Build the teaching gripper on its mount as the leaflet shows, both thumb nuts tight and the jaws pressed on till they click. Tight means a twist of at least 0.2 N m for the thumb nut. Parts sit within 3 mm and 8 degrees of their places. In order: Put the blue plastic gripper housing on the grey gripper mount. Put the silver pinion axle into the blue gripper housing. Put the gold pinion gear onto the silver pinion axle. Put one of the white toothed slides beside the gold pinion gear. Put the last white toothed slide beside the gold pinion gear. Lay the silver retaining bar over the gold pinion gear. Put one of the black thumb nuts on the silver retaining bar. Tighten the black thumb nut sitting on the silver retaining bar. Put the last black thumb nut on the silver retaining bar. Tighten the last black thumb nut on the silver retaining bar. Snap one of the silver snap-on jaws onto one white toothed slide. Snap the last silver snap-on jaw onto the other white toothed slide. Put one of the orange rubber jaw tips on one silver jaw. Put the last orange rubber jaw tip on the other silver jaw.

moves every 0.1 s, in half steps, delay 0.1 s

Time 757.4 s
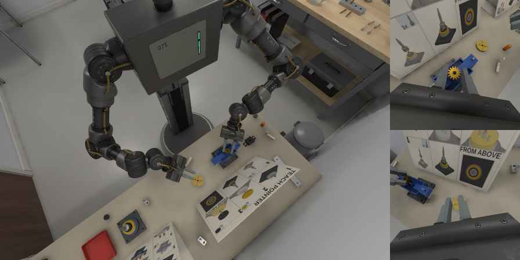C566 R489719285567571480471500404017e385690315 L532727316483572433403500525030e600670401

hold
L500500500
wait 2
L500502500
L498506502
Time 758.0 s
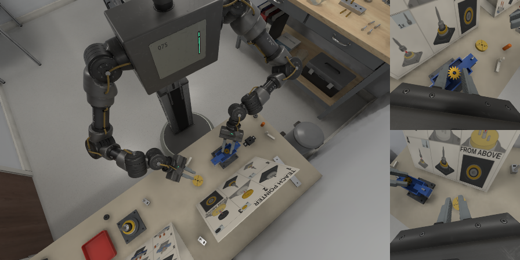C566 R489719285567571480471500404017e385690315 L531728316483572433403500525030e599671400

L498510502498502500500
L498510500
L500508500
L500506500
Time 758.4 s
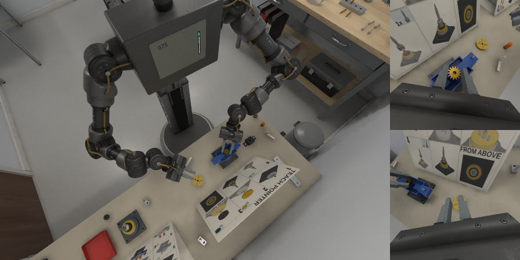C566 R489719285567571480471500404017e385690315 L531730316482571432404500526030e599672401

L500506500
L500508500
L500510500
L500510500
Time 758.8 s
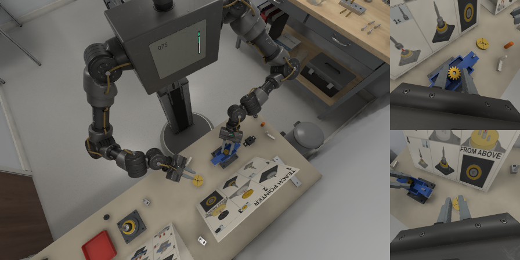C566 R489719285567571480471500404017e385690315 L531731316482571432404500526030e598673402

L500508500
L500508502
L500510502
L500510500
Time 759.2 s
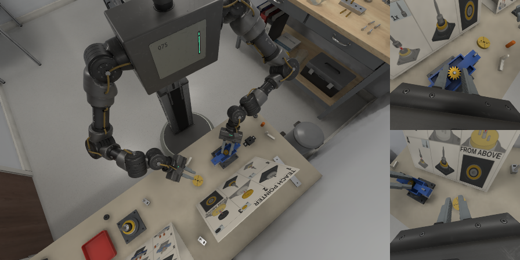C566 R489719285567571480471500404017e385690315 L531733316482571432404500526030e598674402

L500508500
L500508500
hold
hold
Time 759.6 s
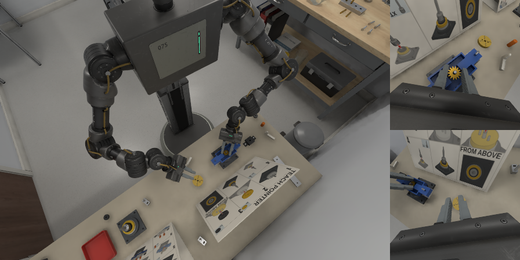C566 R489719285567571480471500404017e385690315 L531735316482571432404500526030e597674402

L500502500500500500510
L500502500502500500505
hold
L498502500500500500500
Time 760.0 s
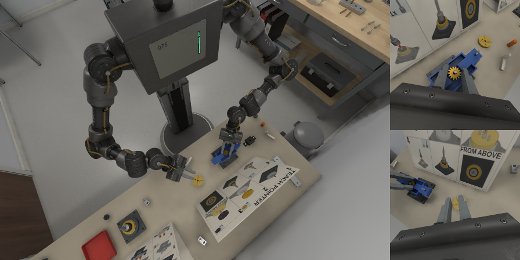C566 R489719285567571479471500404017e385690315 L531735317481571433404500526037e597674403

hold
hold
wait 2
R497492488 L500488500
R494482476 L496474498502500500492
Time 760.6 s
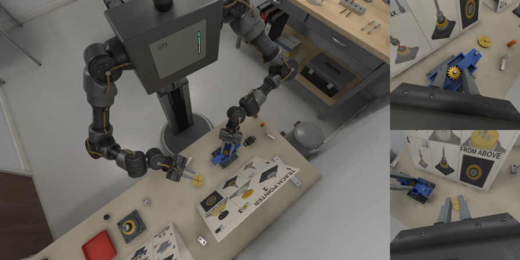C566 R489719285567571480471500404017e385690315 L531735316482571432403500526035e597675403

R489470459 L484462495500502500500
R486460449 L465462493500504500500
R481452437 L441474487500508500500
R481448433 L418490480502512500500
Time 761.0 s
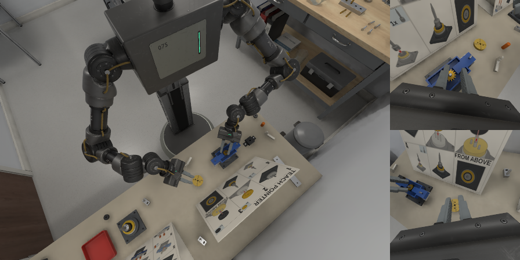C566 R487713278567571479471500404017e385686308 L528729316481571433404500527027e597673399

R483454437 L402506478502514500500
R486460447 L396514476502514500500
R491470463 L396524478502514498500
R494476472 L396530478502514498500
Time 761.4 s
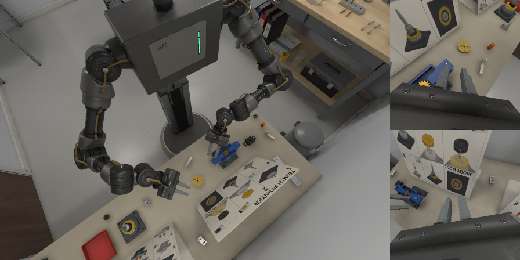C566 R484705267567571480471500404017e384677299 L512728312476572435406500535027e587676388

R497486486 L400532480502514500500
L408530481500514500500
L422526484500512500500
R500500500 L437520487500510500500
